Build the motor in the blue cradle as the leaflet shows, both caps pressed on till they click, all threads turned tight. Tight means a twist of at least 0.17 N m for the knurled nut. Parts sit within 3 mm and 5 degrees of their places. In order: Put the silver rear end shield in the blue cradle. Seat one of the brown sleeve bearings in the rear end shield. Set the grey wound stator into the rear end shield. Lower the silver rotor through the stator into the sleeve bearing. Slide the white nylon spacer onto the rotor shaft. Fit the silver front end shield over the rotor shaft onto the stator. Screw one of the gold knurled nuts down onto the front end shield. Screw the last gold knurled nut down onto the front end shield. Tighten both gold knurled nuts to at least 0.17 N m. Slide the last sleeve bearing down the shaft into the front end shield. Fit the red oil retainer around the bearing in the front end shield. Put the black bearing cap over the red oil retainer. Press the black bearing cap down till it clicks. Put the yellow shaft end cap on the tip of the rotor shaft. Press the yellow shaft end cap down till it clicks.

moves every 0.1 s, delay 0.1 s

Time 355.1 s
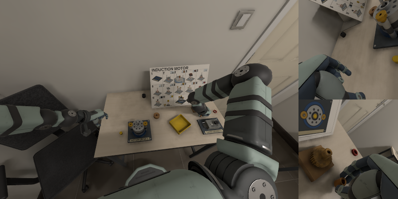C550 R594657340505600501596495528012t513526605i520550606m505549605r492534556e581551311 L434634318500600500447500415026t513487604i513434605m505464562r492466555e406528260 E484551

Rt500502499i500498499m500499499
Rt501508498i499496499m500498499r500500499
Rt501513497i499494498m500497498r500500497
Rt501512497
Ri499493498m500495498
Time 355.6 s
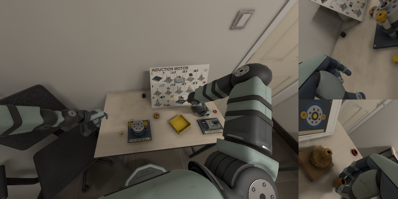C550 R594657340505600501596495528009t513527604i520549606m505548605r492534554e581551311 L434634318500600500447500415026t513487604i513434605m505464562r492466555e406528260 E484551

Rr500500498
Rt501511497r500500498
Ri498493497r500500498
Rt502512496r500500498
R499495499m499495497r500500498
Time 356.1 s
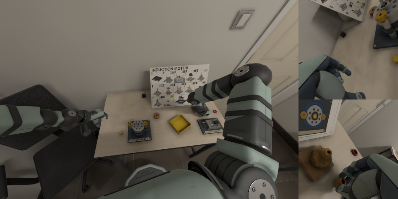C550 R594657340505600501596495528009t512527605i520549606m506547605r492534551e581551311 L434634318500600500447500415026t513487604i513434605m505464562r492466555e406528260 E484551

R497485499r500500498
R489476498500498500500
R476472496500492500500
R465474496500486500500r500501499
R457480496500483500500
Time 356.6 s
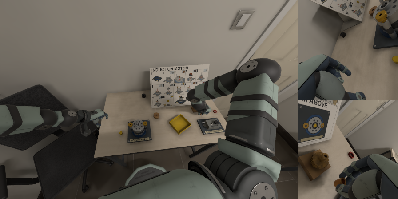C550 R587647339505600502593495535008t513527604i520549606m505547605r492534549e578543309 L434634318500600500447500415026t513487604i513434605m505464562r492466555e406528260 E484551

R453485495500482500500e476488504
R452487495500482500500m500496498r500501499e474490504
R453487495500482500500
R452487494500482500500
R452487494500482501500
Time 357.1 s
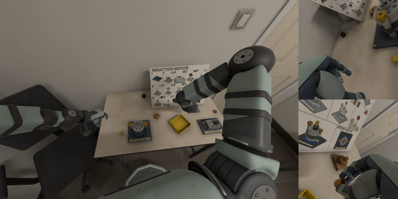C550 R563640337505600503577495564009t513527604i520549606m505547605r492535547e564536310 L434634318500600500447500415026t513487604i513434605m505464562r492466555e406528260 E484551

R452487495500482501500
R453487495500483501500
R453487494500482500500e476491496
R454487494500482500500
R454486493500482501500
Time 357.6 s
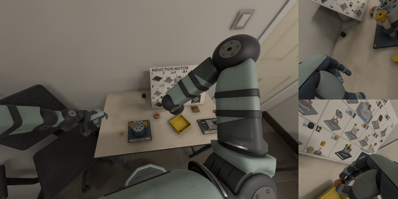C550 R538633335503600504552495585009t513527604i520549606m505547605r492536547e550530308 L434634318500600500447500415026t513487604i513434605m505464562r492466555e406528260 E484551

R453486491500482501500
R454486488500482501500
R454487486500482500500
R455487484500482500500e482493491
R457487481500483501500e485494492
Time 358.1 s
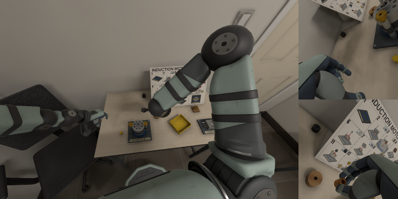C550 R513627330501600505522495597009t513527604i520549606m505547605r492536547e539525302 L434634318500600500447500415026t513487604i513434605m505464562r492466555e406528260 E484551

R459487478500482501500
R461487475500482501500
R461488473500482501500
R465490475500484501500
R472496479500488500500 L501499499
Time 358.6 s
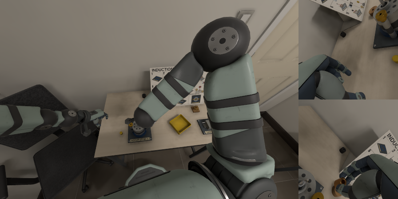C550 R492620318499600505490495599009t513527604i520549606m505547605r492536547e531521296 L434634318500600500447500415026t513487604i513434605m505464562r492466555e406528260 E484551

R481500485500492500500
R491500493
hold
hold
R502500499
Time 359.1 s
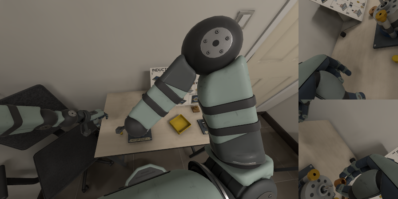C550 R485620313498600504480495598009t513527604i520549606m505547605r492536547e527520294 L434634318500600500447500415026t513487604i513434605m505464562r492466555e407528260 E484551

hold
hold
hold
hold
R502499500
hold
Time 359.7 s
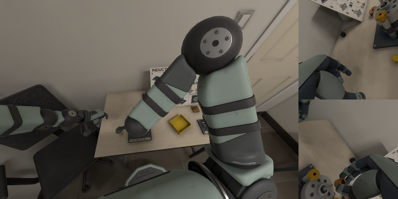C550 R485620313498600504481495598009t513527604i520549606m505547605r492536547e527521294 L434634318500600500447500415026t513487604i513434605m505464562r492466555e407528260 E484551

hold
hold
R501505499
R501511499499500501500
R501511499
R502508499
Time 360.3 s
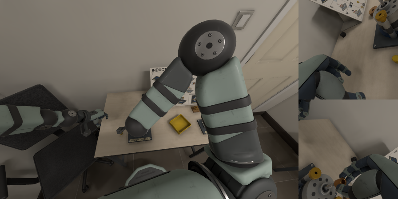C550 R485623313497600503481496598009t513527604i520549606m505547605r492536547e526523296 L434634318500600500447500415026t513487604i513434605m505464562r492466555e407528260 E484551

R502508499
R501509499
R501510499e493510506
R501509499e494510506
R502506499i499492497m500496499r499501500e496507504
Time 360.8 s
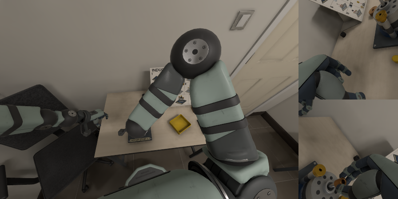C550 R485628313497600504481496598008t513527604i520549606m505547605r492536547e523526298 L434634318500600500447500415026t513487604i513434605m505464562r492466555e407528260 E484551

Re498504502
R502502499
hold
Rt501509498i498494498m500497499
R501501499t500503499i499498499m500499499
R502499499t500499500i500501500m500501500
hold
Ri500501500m500501500
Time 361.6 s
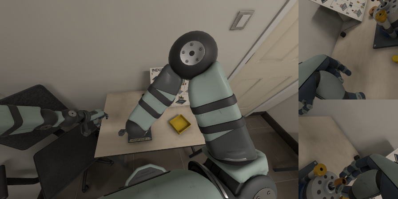C550 R485628313497600503481496598011t513526604i521550606m505548605r491536547e523526298 L434634318500600500447500415026t513487604i513434605m505464562r492466555e407528260 E484551

Rt500499500i500501500m500501500
Rt500497500i500503500m500504500
Rt500494500i500507500m500508500r500499502
Rt500496500i499505500r501498505
Rt500498500r501498506
Rr500499505
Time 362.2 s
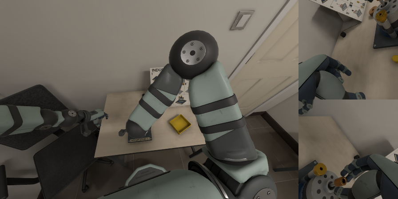C550 R485628313497600503481496598023t513521604i520557606m505556605r492535550e523526298 L434634318500600500447500415026t513487604i513434605m505464562r492466555e406528260 E484551

Rt500499500i500502500m500503500r500499503
Rm500502500r500500502
hold
Rr500500501
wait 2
R499492498500501498500
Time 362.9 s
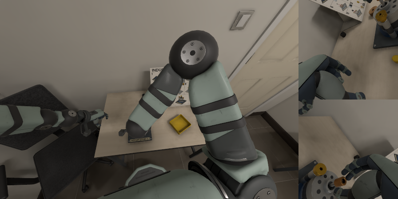C550 R485628313497600503481496598026t513520604i520559606m505558605r492534555e523526298 L434634318500600500447500415026t513487604i513434605m505464562r492466555e406528260 E484551

R497486497500501496500
R497488497500500496500
hold
hold
R502500500
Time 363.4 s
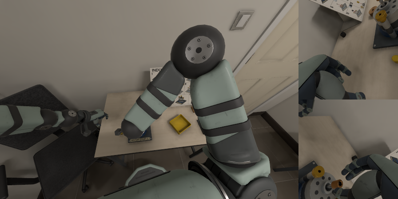C550 R484624313502600503481497598026t513520604i520559606m505558605r492534555e523523295 L434634318500600500447500415026t513487604i513434605m505464562r492466555e407528260 E484551

Rt500502500i500497500m500498500
Rt500505500i500494500m500495500
Ri500494500m500495500
Rt500504500i500494500m500495500
Rt500504500i500494500m500495500
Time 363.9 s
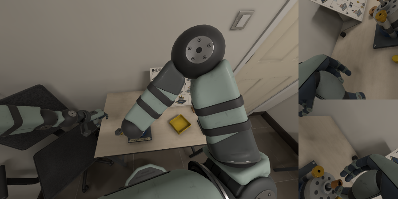C550 R484624313502600503481497598016t513525604i520552606m505553605r492534555e523523295 L434634318500600500447500415026t513487604i513434605m505464562r492466555e407528260 E484551

Rt500504500i500495500m500495500
Rt500504500m500495500
Rt500504500m500497500
Rt500503499i499497499m500498499
Rt500501500i500499500m500499500
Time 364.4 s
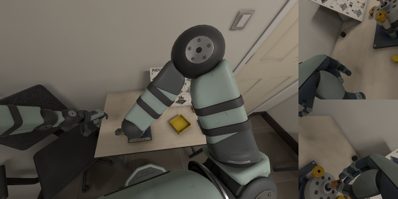C550 R484624313502600503481497598003t513531604i520546605m505547605r492534555e523523295 L434634318500600500447500415026t513487604i513434605m505464562r492466555e407528260 E484551

Rt500501500
Ri500501500
Rm500501500
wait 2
R501503500
R501507501
R501509501
R502509499m500501501
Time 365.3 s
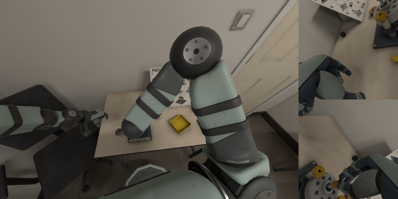C550 R484626314502600504481497598003t513531604i520547605m505546604r492534555e522525296 L434634318500600500447500415026t513487604i513434605m505464562r492466555e406528260 E484551

R501509498
R501507499m500502502
hold
Rt500503499i500498499m500501501
Rt501509497i499495498m500499500r500500498
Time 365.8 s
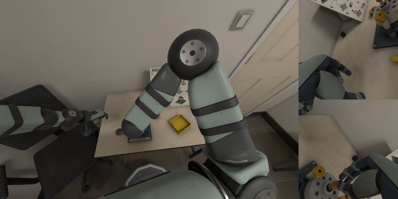C550 R484626314502600504481496598002t512531604i520547605m505545604r492534555e522525297 L434634319500600500447500415026t513487604i513434605m505464562r492466555e406528261 E484551

R502509498t502514495i499493498m500497499
R502510499t502512496i499495498r500500497
R502511500
R502512501r500500498
R503512501
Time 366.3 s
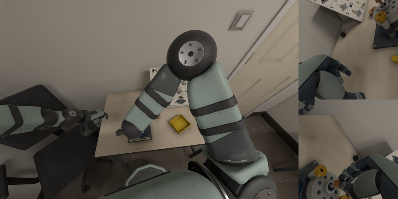C550 R484627314502600504481496598000t511535603i520544604m505543602r492534552e521526298 L434634319500600500447500415026t513487604i513434605m505464562r492466555e406529262 E484551

Rr500500498
hold
Rr500500498
hold
R503513501r500501498
R503515500499500499500
R503517500498500499500
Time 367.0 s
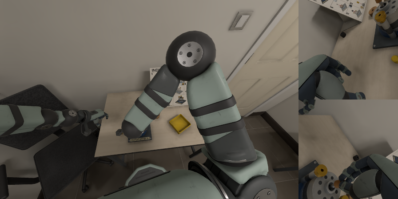C550 R484628314502600504481496598000t511535603i520544604m505543602r492535548e520526298 L434634319500600500447500415026t513487604i513434605m505464562r492466555e406529262 E484551

R503518500
R503518500r500501499
hold
hold
R502509500499500499500
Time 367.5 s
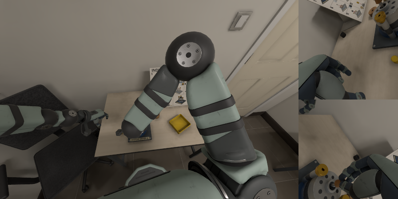C550 R484628314502600504481497598000t511536602i520545604m505543601r492536547e520526298 L434634319500600500447500415026t513487604i513434605m505464562r492466555e406529262 E484551

R502501500
R502500500500500500500
hold
hold
Rt502508497
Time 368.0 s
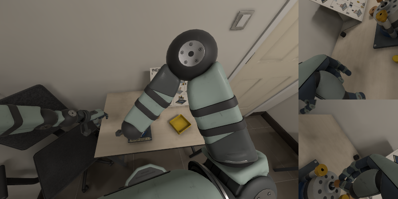C550 R484627313502600503481497598000t512536603i520545604m505543602r492536547e521525296 L434634318500600500447500415026t513487604i513434605m505464562r492466555e407528260 E484551

Rt502505498i499497499m500501501
R501501500t501501500i499499500m500502502r500500501
hold
R501501501m500502501r500500502
R502501502t501504499m500501501r500500501
R502504502t501502499m500502501
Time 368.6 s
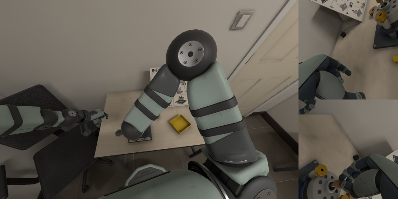C550 R484627313502600503481497598000t512535603i519545605m505543603r492536549e521525296 L434634318500600500447500415026t513487604i513434605m505464562r492466555e407528260 E484551

R502507501t501501500
R502508500t501500500m501503502r500499501
hold
Rt501501500r500499502
Rt501502500m500502502r500500501
R502508500
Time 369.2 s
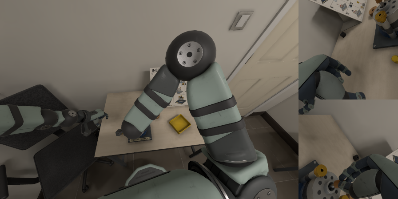C550 R484627314502600504481497598000t512535603i519545605m505543603r492535551e521526297 L434634319500600500447500415026t513487604i513434605m505464562r492466555e406528261 E484551

R502509500r500500499
R502511500m500503502
Rt501501500
Rt501500500r500500501
Rt501499500i501500500m501504502r500500502
hold
Rt501503500i500498500m500502502
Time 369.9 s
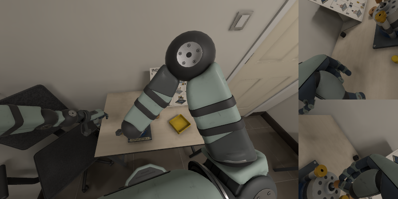C550 R484628314502600504481496598000t512534603i520545605m505543602r492535551e520526297 L434634319500600500447500415026t513487604i513434605m505464562r492466555e406529262 E484551

R502512500498500499500t501508498i499497499m500500501r500500499
R503513500t502511496i498495498m500499500r500500498
R503513500t502509497i499496499
Rt501506498i499497499m500501501r500500498
Ri499497499r500501498
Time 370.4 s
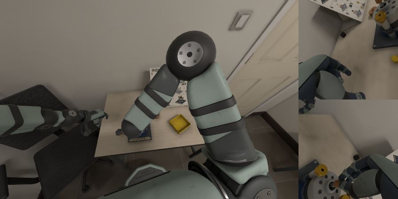C550 R484628314502600503481497598000t512535603i520544605m505542602r492535549e521526298 L434634319500600500447500415026t513487604i513434605m505464562r492466555e406529262 E484551

Rt501504499i499498499m500502502
R503512500t501503499i499499499
R502506500t501499501i500502500m501505503r500499501
R502501500t501492501i500507500m501510503r500499504e501502502
R502500500500500500500t501487502i501511501m501514504r500498507
R502500499t500487502i501511501m500514503
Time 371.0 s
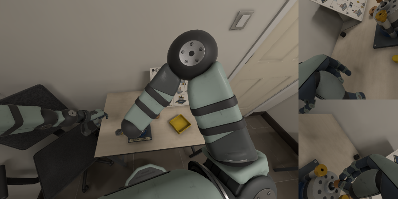C550 R484627313502600502481498598006t513530604i520551605m505546602r492534552e522526296 L434634318500600500447500415026t513487604i513434605m505464562r492466555e407528260 E484551

Rt500490501i500506500m500514503
Rt500496500m500513503
R501501499t500499500m500505501
Rm500498500
R501497499
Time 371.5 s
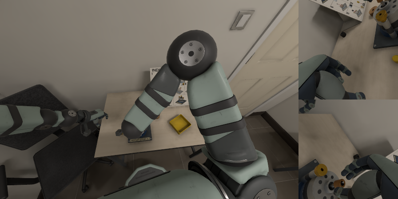C550 R484627313502600503481498598024t513521605i520556605m505560605r492533555e521526296 L434634318500600500447500415026t513487604i513434605m505464562r492466555e407528260 E484551

R501492499501500500500
R502491499
hold
hold
R501500500
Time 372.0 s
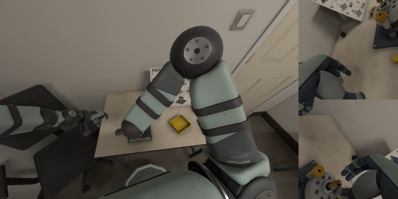C550 R484625313503600503481497598023t513521605i520557605m505557605r492533555e522524295 L434634318500600500447500415026t513487604i513434605m505464562r492466555e406528260 E484551

hold
Rt500504500i500498500m500497500
R501500499t500506500i500496500m500495500
hold
Rt500505500i500496500m500495500
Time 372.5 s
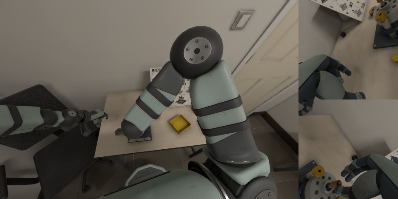C550 R484625313502600503481497598015t513526605i520553605m505553605r492533555e522524295 L434634318500600500447500415026t513487604i513434605m505464562r492466555e406528260 E484551

Rt500505500i500496500m500495500
Rt500505500i500496500m500495500
Ri500496500
Rt500506498i500498499m500498499
Rt500501500i500499500m500499500
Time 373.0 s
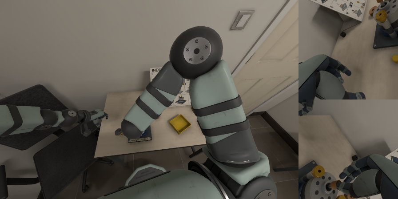C550 R484625313502600503481497598002t513533604i520548605m505547605r492533555e522524295 L434634318500600500447500415026t513487604i513434605m505464562r492466555e407528260 E484551

Ri500499500
hold
Rt500499500
hold
R501502499
R501505500
R501508500
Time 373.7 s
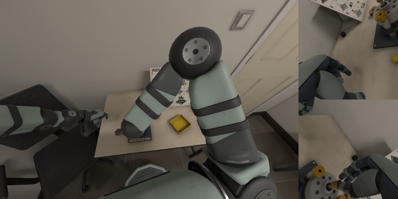C550 R484626313502600503481497598002t513532605i520547605m505547605r492533555e522525296 L434634318500600500447500415026t513487604i513434605m505464562r492466555e406528260 E484551

R501509500
R502508498
R502508498m501503502
hold
R501507498499500500500
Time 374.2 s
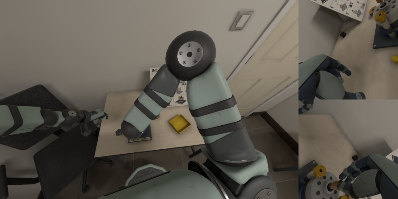C550 R484627314502600504482496598002t513532604i520547605m505545603r492533555e521526297 L434634319500600500447500415026t513487604i513434605m505464562r492466555e406528261 E484551

Rm500504503
hold
R502508498m500505504
R502510499
R502510499498500499500
Rm501506504
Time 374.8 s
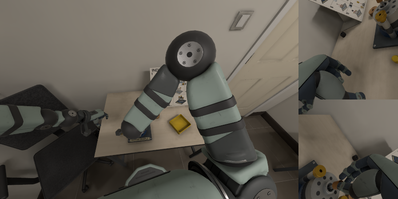C550 R484627314502600504482496598002t512532604i520547605m505544603r492533555e521526297 L434634319500600500447500415026t513487604i513434605m505464562r492466555e406528261 E484551

Rm501507505
hold
Rm501508505
R501511498t500501500m501509506
R501512498
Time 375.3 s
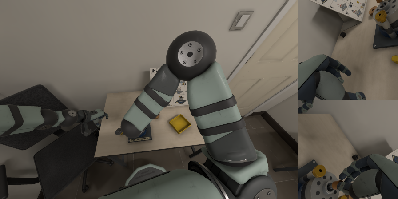C550 R484627315503600504482497598002t513532604i520547605m505544604r492533555e521526297 L434634319500600500447500415026t513487604i513434605m505464562r492466555e406528261 E484551

R502513498m501510506
Rm501511506
hold
Rm501511506
Rm501512506
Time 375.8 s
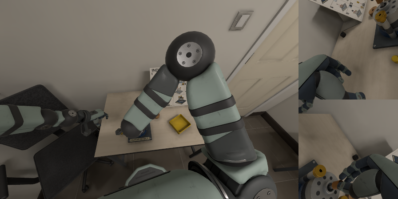C550 R484628315503600504482497598001t512533604i520547605m505545604r492533555e520526297 L434634319500600500447500415026t513487604i513434605m505464562r492466555e406528261 E484551

hold
R502512498m501512506
R502513498
R502514498m501512506
Rm501513506
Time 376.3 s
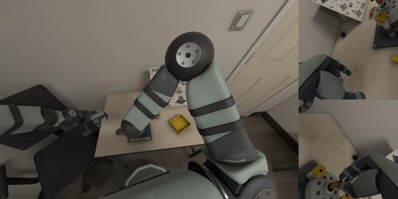C550 R484628315503600504482496598001t512533604i520547605m505546605r492533555e520527298 L434634319500600500447500415026t513487604i513434605m505464562r492466555e406528261 E484551

hold
Rt501498501
hold
R502513498
R502515498m501513507
R502517498
R502517498497500500500
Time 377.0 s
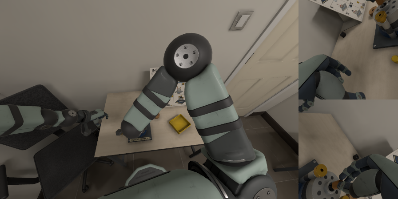C550 R484629315503600504482496598001t513532605i520547605m505546605r492533555e519527298 L434634319500600500447500415026t513487604i513434605m505464562r492466555e406528262 E484551

R502516498t500498500m501514506
hold
Rm501515506
Rm501516507
hold
R503514497m501517507
R503516497
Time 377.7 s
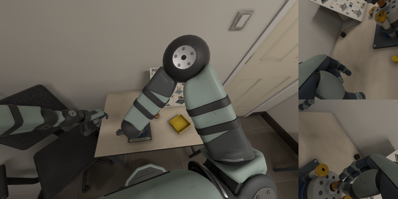C550 R484630315502600503482497598002t513531604i520547605m505545604r492533555e519528298 L434634319500600500447500415026t513487604i513434605m505464562r492466555e406528261 E484551

R503517497
Rt500501500m501510505
Rt500508498i499498499m500500501r500501499
Rt501509497i499497499m500498500r500501498
Rt501510497m500497500r500500498
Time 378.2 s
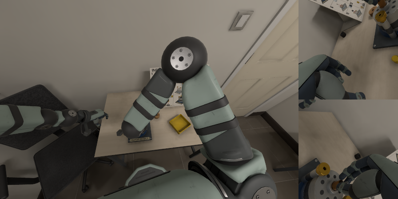C550 R484631315502600503482497598003t513530605i519546604m505545603r492534555e519529299 L434634319500600500447500415026t513487604i513434605m505464562r492466555e406528261 E484551

R502513498t501511496i500498499r500500498
R502514498
R502516498t500513496i500498499m500496500r500500498
R502518498
R502518499t501515495i499497499m500495500r500500498
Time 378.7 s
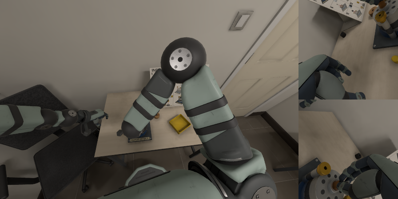C550 R484632315502600503482497598000t514531604i519544604m505545602r492534552e518530299 L434634319500600500447500415026t513487604i513434605m505464562r492466555e406529262 E484551

hold
Rt500516494i499496499m500494499r500501498
Rt500517493
Rt500519493i499495498r500501498
R502515498t500520492m499493498
R502517498
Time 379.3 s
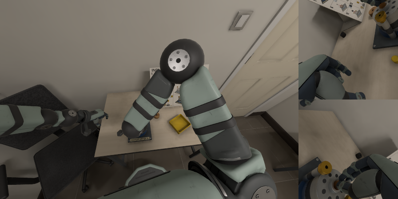C550 R484633315502600503482498598000t515532604i519544604m505544602r492535548e518530300 L434634319500600500447500415026t513487604i513434605m505464562r492466555e406529262 E484551

R502518498499500499500
R502518499i498494497r500501499
R502517499
hold
hold
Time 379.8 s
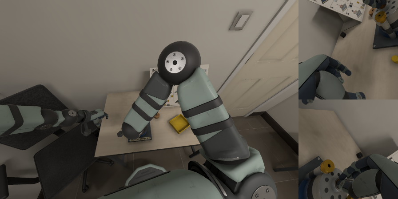C550 R484635315502600503482498598000t516533604i519546604m504541601r492536547e517531300 L434634319500600500447500415026t513487604i513434605m505464562r492466555e406529262 E484551

R502516499499500499500
R503518499
hold
R503518499499500499500
hold
hold
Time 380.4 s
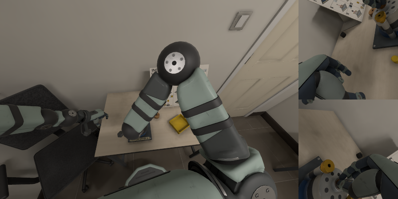C550 R484635315502600504482497598000t516534604i519546604m504541601r492536547e516531300 L434634319500600500447500415026t513487604i513434605m505464562r492466555e406529262 E484551

R502509499t499516493i499493497m500497500
R502501499499500500500t498505497i500500499m501504502r500499503
R502500500t497492500i500507500m501512503r500498506
Rt497488501i501510501m501515503r500499505
Rt496488502i501511502m501515504r500499505
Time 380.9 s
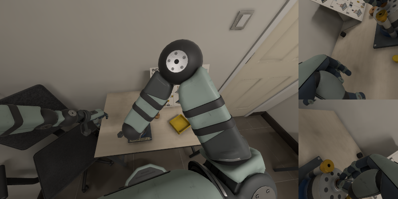C550 R484634313502600503482498598005t515530603i519550604m505546602r492535551e517530298 L434634318500600500447500415026t513487604i513434605m505464562r492466555e407528260 E484551

R501501498t498491501i500505501m500513503r500499504
Rt499497500m500504501
Rm500499500r500500501
R501498499i500501500m500499500
R501489499t500496500i500505500m500503500
